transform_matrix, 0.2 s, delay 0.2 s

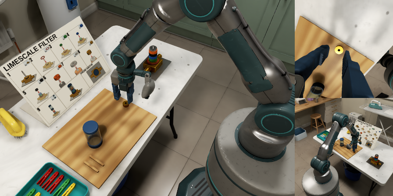R 527 199 58, -1 0 -100, -86 -50 1, 42. Base. Camera -48 597 876, 49 -43 -76, -66 -75 0
matrix: 0.502 -0.865 -0.009 0.527 -0.865 -0.502 -0.004 0.199 -0.001 0.010 -1.000 0.058; gripper: 0.042
base: 0.000 0.000 0.000

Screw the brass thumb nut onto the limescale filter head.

matrix: 0.502 -0.865 -0.008 0.530 -0.865 -0.502 -0.004 0.200 0.000 0.009 -1.000 0.022
